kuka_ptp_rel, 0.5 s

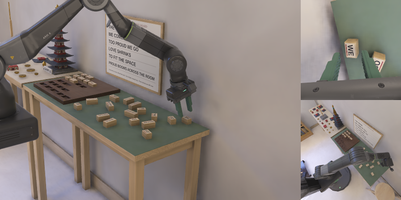R joints 26 64 55 11 46 62, 687 -341 794, 31 1 -95, -95 9 -31, 38. Torso joints 419. Base. Camera -294 -1294 1324, 60 72 -34, 77 -63 3

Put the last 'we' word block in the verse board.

PTP_REL {A1 -0.21, A2 3.22, A3 -2.01, A4 0.17, A5 -1.23, A6 -0.09}
